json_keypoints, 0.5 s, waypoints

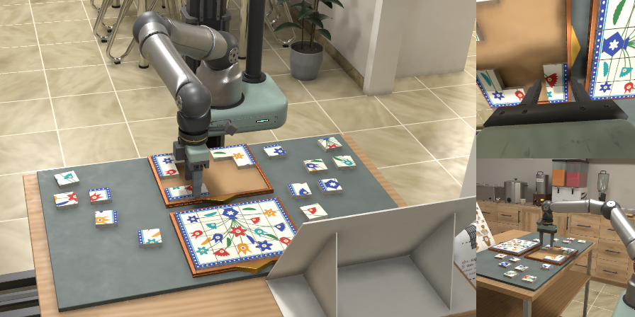R 626 -234 51, 0 0 -100, 100 0 0, 58. Base. Camera 2057 -615 1069, -80 27 -54, 30 95 5
{"arm": {"points": [625.2, -233.8, 170.9, 586.5, -234.0, 50.8, 664.6, -233.7, 51.0]}, "base": [0.0, 0.0, 0.000]}

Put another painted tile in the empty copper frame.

{"arm": {"points": [588.5, -415.9, 173.7, 549.7, -414.7, 53.6, 627.8, -416.5, 53.8]}}
